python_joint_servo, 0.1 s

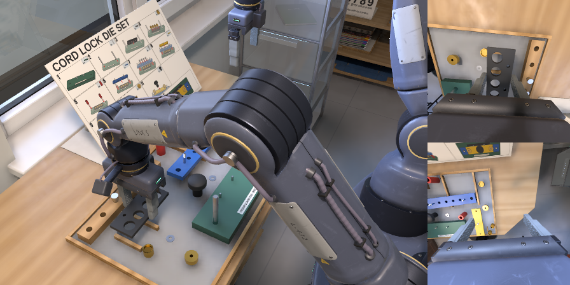R joints -2 27 -5 71 -18 82 -1, 522 -306 212, 0 0 -100, 0 -100 0, 110. L joints -15 38 -10 84 -16 61 105, 529 167 89, 0 0 -100, 100 -2 0, 53. Torso joints 425. Base. Camera 147 561 740, 35 -65 -67, -88 -47 0
right.servo_j([-0.026, 0.464, -0.095, 1.240, -0.311, 1.426, -0.015])
right.gripper.move(0.110)
left.servo_j([-0.266, 0.670, -0.167, 1.473, -0.282, 1.067, 1.832])
left.gripper.move(0.053)
torso.move(0.425)
base.move(0.000, 0.000, 0.000)

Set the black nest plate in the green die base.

left.servo_j([-0.384, 0.586, -0.160, 1.510, -0.277, 1.155, 1.926])
left.gripper.move(0.043)
base.move(0.000, 0.000, 0.001)
